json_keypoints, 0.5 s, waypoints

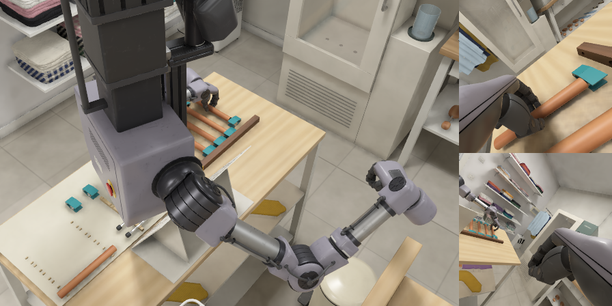R 602 -249 1143, 17 47 -87, 30 81 50, 0, tips 14 40 124, 21 50 125, 5 50 124, -12 41 60, -27 39 55. L 530 552 822, 0 -1 -100, -94 -33 0, 18, tips 15 -30 124, 22 -64 125, 5 -63 125, -12 -43 55, -28 -40 51. Base. Camera -282 -815 2231, 39 57 -73, 86 -51 5
{"right": {"points": [580.8, -305.2, 1246.7, 598.8, -257.3, 1137.6, 604.8, -241.0, 1147.6], "thumb": [14.2, 40.1, 124.0], "index": [20.7, 50.2, 125.4], "middle": [5.0, 49.6, 124.4], "ring": [-11.6, 41.4, 60.0], "little": [-27.3, 38.6, 55.1]}, "left": {"points": [529.3, 552.6, 942.5, 511.6, 545.5, 822.5, 547.5, 558.3, 822.5], "thumb": [15.0, -30.5, 124.2], "index": [21.9, -63.6, 125.2], "middle": [5.0, -63.5, 125.2], "ring": [-11.8, -42.6, 55.3], "little": [-27.7, -39.9, 51.1]}, "base": [0.0, 0.0, 0.000]}

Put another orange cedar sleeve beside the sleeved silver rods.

{"right": {"points": [581.0, -305.1, 1246.8, 598.9, -257.3, 1137.7, 604.9, -240.9, 1147.7], "thumb": [15.8, 43.8, 122.9], "index": [20.7, 48.7, 124.4], "middle": [5.0, 49.0, 124.6], "ring": [-11.6, 41.2, 59.5], "little": [-27.4, 38.6, 55.1]}, "left": {"points": [539.8, 526.8, 937.3, 529.6, 521.8, 817.3, 551.1, 529.5, 817.3], "thumb": [16.1, -43.5, 120.2], "index": [20.9, -56.6, 123.2], "middle": [5.0, -57.2, 123.0], "ring": [-11.5, -41.8, 55.9], "little": [-27.3, -39.2, 51.6]}, "base": [-0.1, -0.3, 0.000]}
